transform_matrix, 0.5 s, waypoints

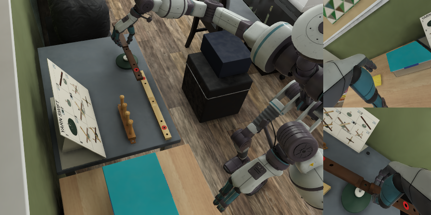R 569 -785 111, 0 0 -100, 96 -26 0, 26, tips 21 35 152, 33 81 154, 9 82 153. L 765 234 345, 0 0 -100, -100 0 0, 119, tips 22 14 152, 30 -130 154, 6 -130 154. Base. Camera 1218 364 1210, -40 -47 -78, -82 57 8
right matrix: 0.264 0.965 -0.001 0.569 0.965 -0.264 -0.001 -0.785 -0.001 -0.001 -1.000 0.111; gripper: 0.026; thumb: 0.021 0.035 0.152; index: 0.033 0.081 0.154; middle: 0.009 0.082 0.153
left matrix: 0.000 -1.000 -0.004 0.765 -1.000 0.000 -0.002 0.234 0.002 0.004 -1.000 0.345; gripper: 0.119; thumb: 0.022 0.014 0.152; index: 0.030 -0.130 0.154; middle: 0.006 -0.130 0.154
base: 0.000 0.000 0.000

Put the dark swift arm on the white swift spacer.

right matrix: 0.257 0.967 -0.003 0.568 0.967 -0.257 0.000 -0.785 -0.001 -0.003 -1.000 0.105; gripper: 0.011; thumb: 0.024 0.065 0.142; index: 0.031 0.065 0.148; middle: 0.008 0.067 0.147
left matrix: 0.001 -1.000 0.000 0.765 -1.000 -0.001 0.000 0.235 0.000 0.000 -1.000 0.345
